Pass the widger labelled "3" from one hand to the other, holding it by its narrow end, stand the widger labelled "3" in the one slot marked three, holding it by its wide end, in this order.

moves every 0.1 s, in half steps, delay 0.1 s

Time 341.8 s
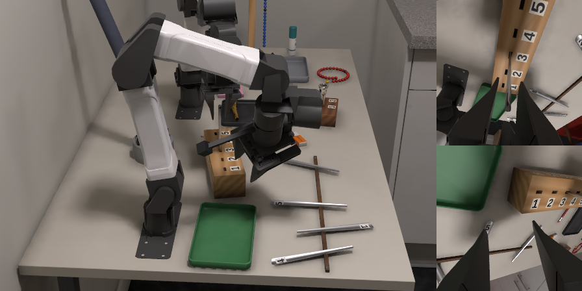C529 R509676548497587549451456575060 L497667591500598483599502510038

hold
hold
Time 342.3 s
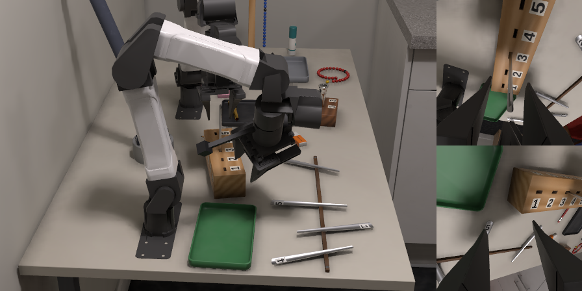C529 R509676548497587549451456575060 L498667591500598482599502511046

L493448557473500496500
L493454562466500495500
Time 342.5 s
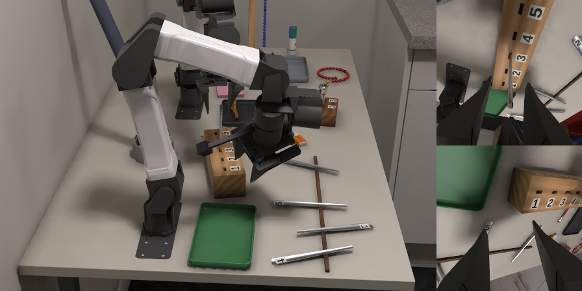C529 R509676548497587549451456575060 L497663595501598478599502511046

L496468557466500495500
L496478548469500495500
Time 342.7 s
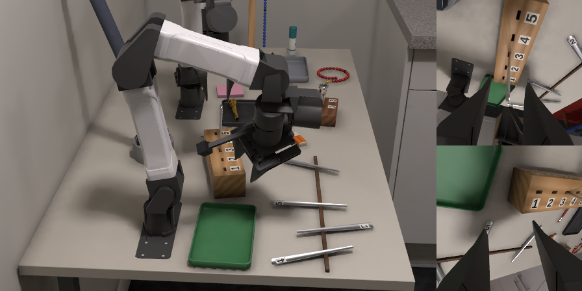C529 R509676548497587549451456575060 L497658600502595468599502511046

L495484540473502496500
L496488527480502498500
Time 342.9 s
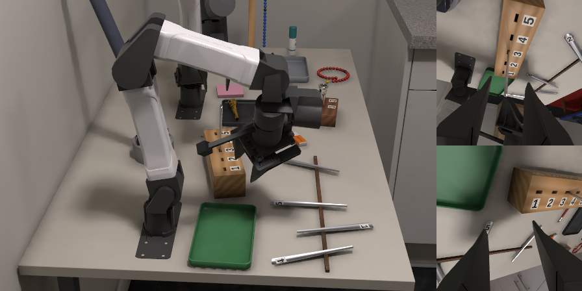C529 R509676548497587549451456575060 L496656605503591458599501511046

L498494514
hold
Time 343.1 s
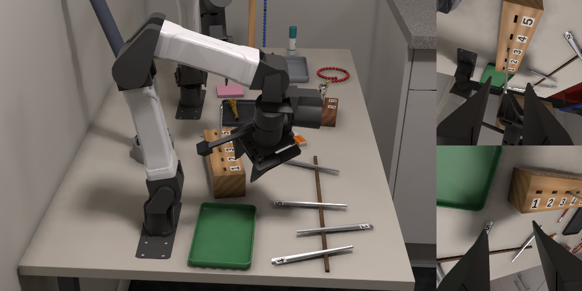C529 R509676548497587549451456575060 L496655608504588452599501511046

hold
hold
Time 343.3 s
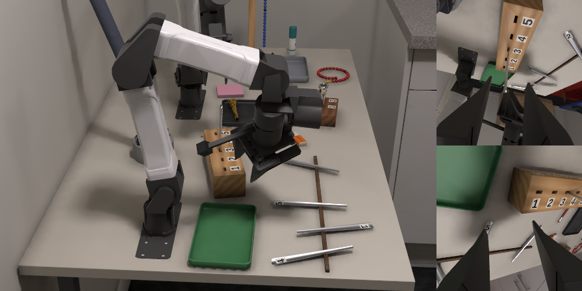C529 R509676548497587549451456575060 L496655609504587451599501511046

hold
hold
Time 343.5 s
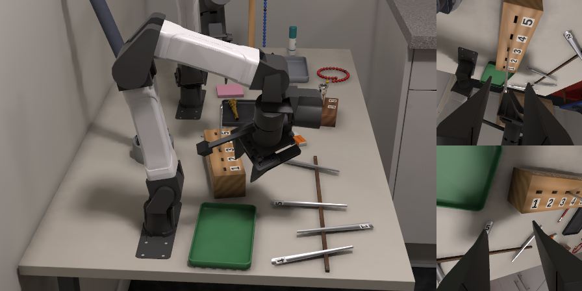C529 R509676548497587549451456575060 L496655609504587451599501511046

hold
hold
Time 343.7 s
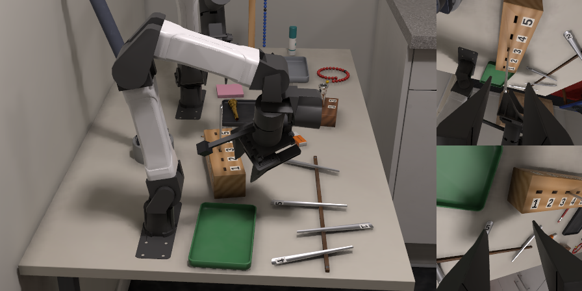C529 R509676548497587549451456575060 L496655609504587451599501511046

hold
hold
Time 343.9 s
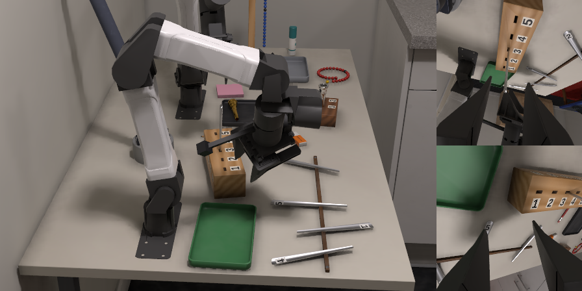C529 R509676548497587549451456575060 L496655609504587451599501511046

hold
hold
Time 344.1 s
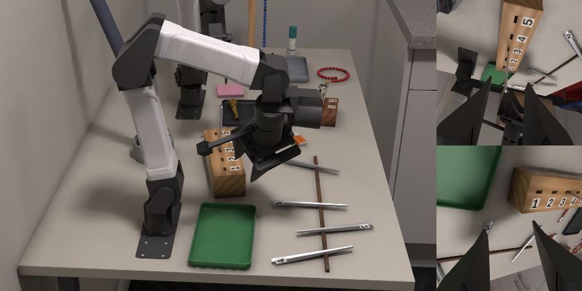C529 R509676548497587549451456575060 L496655609504587451599501511046

done
